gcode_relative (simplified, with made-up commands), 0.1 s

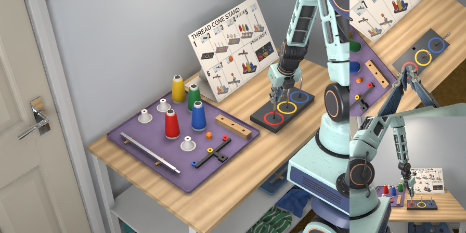R 396 -211 129, 29 -17 -94, -49 -87 0, 7. Base. Camera -394 1028 1287, 56 -52 -65, -72 -69 -7

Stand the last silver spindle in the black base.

G91 G1 X0.0 Y0.0 Z-2.4 A0.0 B0.0 C0.0 S0.0
